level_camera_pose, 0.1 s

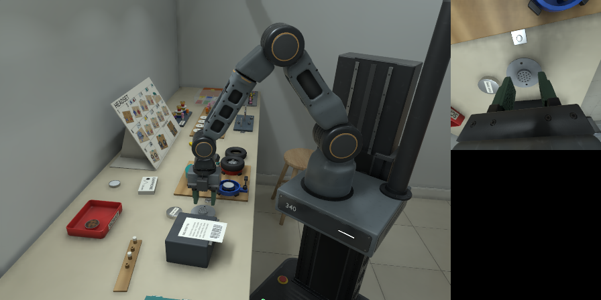R -48 574 819, 1 100 0, 99 -1 -11, 43. Base. Camera 621, 1 44 90, 100 -3 0
R488644455501600500599499489043 B500500500

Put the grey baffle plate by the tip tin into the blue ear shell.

R487648453501600500599499489043
